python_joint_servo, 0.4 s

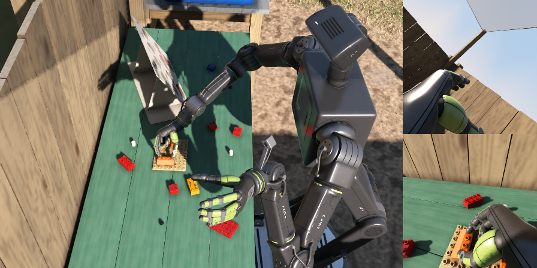R joints 41 43 -71 82 44 -18 68, 543 -143 41, 7 62 -78, 100 -10 1, 21, tips 16 18 125, 18 65 124, 6 44 66, -10 41 59, -22 41 53. L joints 29 41 14 138 -14 -76 105, 429 445 624, 98 9 17, 14 -92 -35, 96, tips 15 12 123, 21 -106 124, 4 -106 125, -13 -107 122, -28 -104 102. Torso joints 455. Base. Camera 457 1074 1512, -3 -67 -74, -100 3 2
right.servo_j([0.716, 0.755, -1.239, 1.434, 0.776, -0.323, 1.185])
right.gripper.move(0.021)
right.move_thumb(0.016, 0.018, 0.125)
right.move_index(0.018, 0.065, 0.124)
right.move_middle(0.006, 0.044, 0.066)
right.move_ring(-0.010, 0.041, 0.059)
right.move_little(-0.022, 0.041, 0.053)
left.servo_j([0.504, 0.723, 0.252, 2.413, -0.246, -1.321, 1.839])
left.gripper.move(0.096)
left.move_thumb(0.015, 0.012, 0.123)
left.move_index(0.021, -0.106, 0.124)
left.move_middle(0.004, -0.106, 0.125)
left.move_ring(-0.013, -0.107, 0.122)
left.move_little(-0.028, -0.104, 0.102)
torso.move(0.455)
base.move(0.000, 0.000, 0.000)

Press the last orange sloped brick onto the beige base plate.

right.servo_j([0.657, 0.723, -1.201, 1.412, 0.686, -0.322, 1.208])
right.gripper.move(0.009)
right.move_thumb(0.015, 0.027, 0.123)
right.move_index(0.016, 0.067, 0.125)
right.move_middle(0.006, 0.044, 0.067)
right.move_ring(-0.010, 0.041, 0.060)
right.move_little(-0.022, 0.041, 0.054)
left.servo_j([0.509, 0.723, 0.247, 2.409, -0.248, -1.321, 1.839])
